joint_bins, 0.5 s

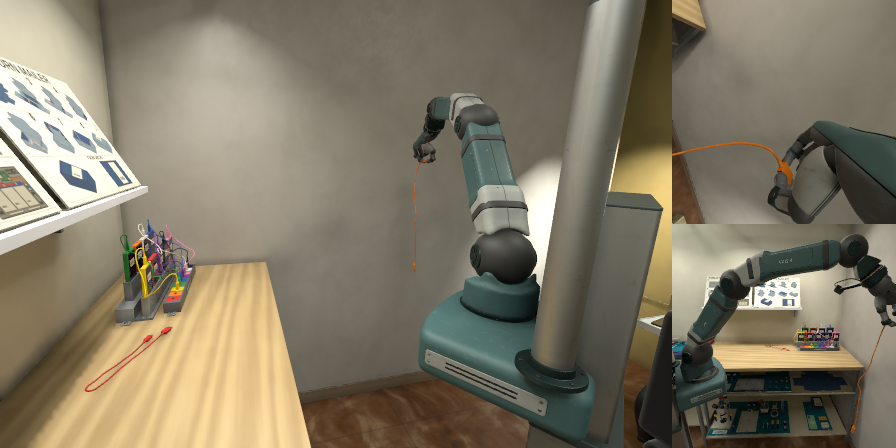R joints 50 31 51 52 -42, 495 -541 480, -15 -45 -88, 95 -31 0, 5, tips 17 33 106, 18 60 107, 6 45 63. Torso joints 650. Base. Camera -96 696 501, 64 -74 -20, -76 -65 3

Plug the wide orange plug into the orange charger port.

127 128 129 128 128 0 128 128 128 128 128 128 128 128 128 128 168 128 127
